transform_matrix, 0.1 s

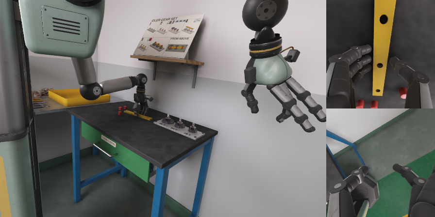R 477 -426 1066, 42 -3 -91, -9 -100 -1, 50, tips 0 -35 145, 23 102 129, 0 33 147, -23 103 129. L 476 373 810, 2 0 -100, -89 -47 -2, 37, tips 0 28 145, 23 -27 146, 0 -27 146, -23 -27 147. Base. Camera 36 -644 1153, 51 82 -25, 86 -49 11
right matrix: 0.901 -0.092 0.423 0.477 -0.086 -0.996 -0.033 -0.426 0.425 -0.006 -0.905 1.066; gripper: 0.050; thumb: 0.000 -0.035 0.145; index: 0.023 0.102 0.129; middle: 0.000 0.033 0.147; ring: -0.023 0.103 0.129
left matrix: 0.465 -0.885 0.019 0.476 -0.885 -0.465 0.000 0.373 0.009 -0.016 -1.000 0.810; gripper: 0.037; thumb: 0.000 0.028 0.145; index: 0.023 -0.027 0.146; middle: 0.000 -0.027 0.146; ring: -0.023 -0.027 0.147
base: 0.000 0.000 0.000

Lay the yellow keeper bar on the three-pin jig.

right matrix: 0.901 -0.092 0.423 0.478 -0.086 -0.996 -0.034 -0.426 0.425 -0.006 -0.905 1.066; thumb: 0.000 -0.034 0.145; index: 0.023 0.103 0.129
left matrix: 0.465 -0.885 0.018 0.476 -0.885 -0.465 0.000 0.374 0.009 -0.016 -1.000 0.808; gripper: 0.038; thumb: 0.000 0.029 0.145
